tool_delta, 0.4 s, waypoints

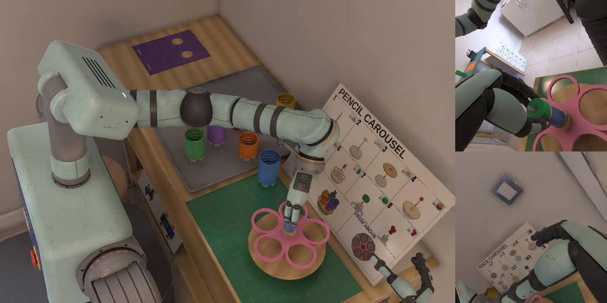R 289 748 414, -22 7 97, 91 37 18, 81, tips 13 -10 103, 18 89 104, 3 90 105. L 154 936 634, 0 100 0, 31 0 95, 26, tips 14 -20 104, 18 -59 106, 3 -58 105. Base. Camera 1116, 1 75 66, 100 -1 0

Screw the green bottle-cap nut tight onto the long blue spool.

R500501500501499500500 L499501500499501470507t499504500i500495500m500495500 B500500500
